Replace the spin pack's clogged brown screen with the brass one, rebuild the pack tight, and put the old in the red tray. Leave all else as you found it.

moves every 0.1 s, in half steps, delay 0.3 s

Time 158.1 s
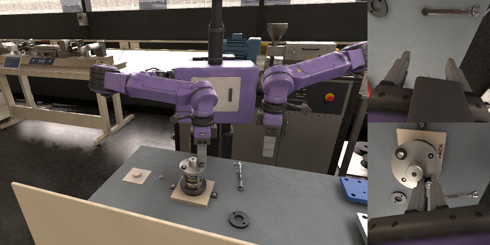C525 R509609414500600500518500598012e431544441 L562599412500600500532500595070e638535447

R504500501501666498500
R503500500500668500500e530436523
R503500500500668500500
R502500501500666500500e539436528
R502500501500666500500e543436532
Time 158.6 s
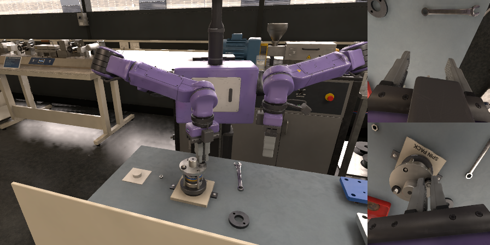C525 R510609414500600500596500527012e435532445 L562599412500600500532500595070e638535447

R502500501500666500500
R502500501500658500500e567426542
R500500500500616500500
hold
hold
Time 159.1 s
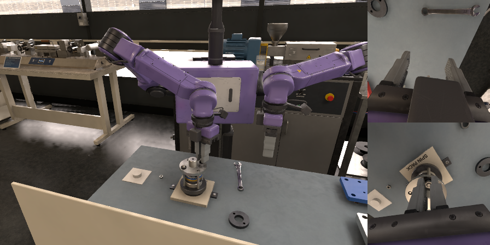C525 R510609414500600500565500424012e443519450 L562599411500600500532500595070e638535447

hold
R500500500500502500500
hold
hold
R500500500500500500510
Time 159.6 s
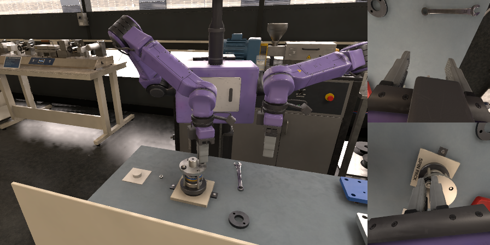C525 R510609414500600500520500402012e449512455 L562599411500600500532500595070e638535447

R499500502500500500507
hold
hold
R500490500500472500500
R502476501500426500500
R502468501500380500500e453534483
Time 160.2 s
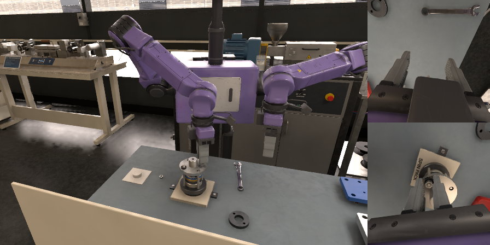C525 R510609414500600500520500402019e449512455 L562599412500600500532500595070e638535447

R500470500500352500500e446548477
R498480499500342500500e447558470
R498488499500340500500e451564468
R500494500500340500500e459564467
R500498500500340500500
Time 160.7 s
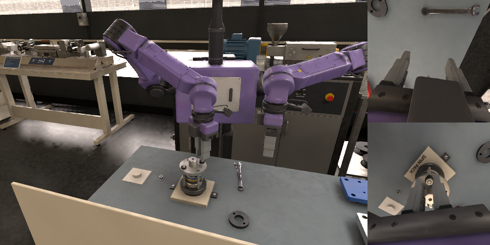C525 R510605414500600500564500423019e444516453 L563599412500600500532500595070e638535447

R500500500500342500500e470564471
R500500500500342500500
R500500500500342500500e477568472
R500500500500340500500
R500502500500340500500e480566477
